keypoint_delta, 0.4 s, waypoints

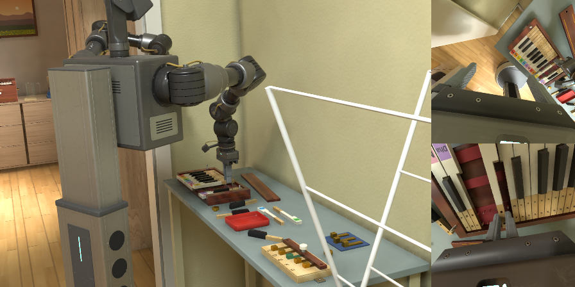R 18 624 2107, -1 100 0, -37 0 93, 12. L -219 379 2292, 0 100 0, 78 0 -63, 110. Base. Camera 677, -1 22 98, 100 5 0

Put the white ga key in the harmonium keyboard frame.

R500510500495500510504500488 L500500500 B500500500
